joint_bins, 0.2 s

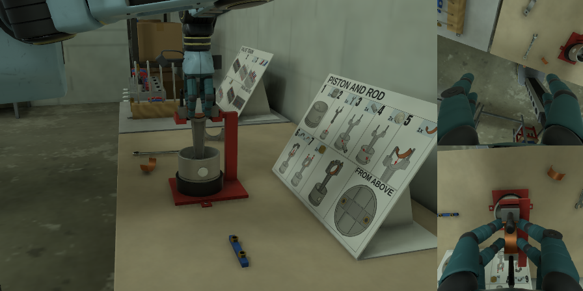R joints 101 35 -102 114 96 -81 9, 400 -80 205, 0 0 -100, 36 93 0, 18, tips 19 -17 131, 19 17 131, -19 18 131, -19 -16 131. L joints 146 73 -114 108 -65 113 -53, 377 347 421, 0 0 -100, 0 -100 0, 112, tips 19 66 131, 19 -66 131, -19 -66 131, -19 66 131. Torso joints 741. Base. Camera -26 -833 416, 51 80 -33, 84 -54 0

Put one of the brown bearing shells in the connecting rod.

128 128 128 128 128 128 128 36 128 124 128 128 133 129 128 133 129 128 124 129 128 128 128 128 128 128 128 255 128 128 128 128 128 128 128 128 128 128 128 128 128 128 128 128
